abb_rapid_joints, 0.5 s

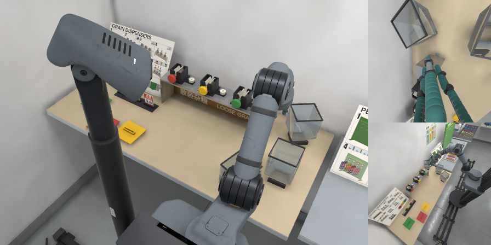R joints 3 -12 35 93 -11 26 47, 754 67 222, 49 5 -87, -56 -75 -35, 30. Torso joints 761. Base. Camera -335 -183 1164, 60 40 -69, 54 -84 -1
MoveAbsJ [2.8,-11.5,34.6,93.3,-11.1,26.4,46.7], vmax, fine, tool0;
g_MoveTo 29.9;
Set_torso [760.8];
Set_base [0.0,0.0,0.0];

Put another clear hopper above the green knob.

MoveAbsJ [13.5,-19.4,39.9,85.7,4.2,28.8,25.1], vmax, fine, tool0;
Set_base [0.0,0.8,0.0];
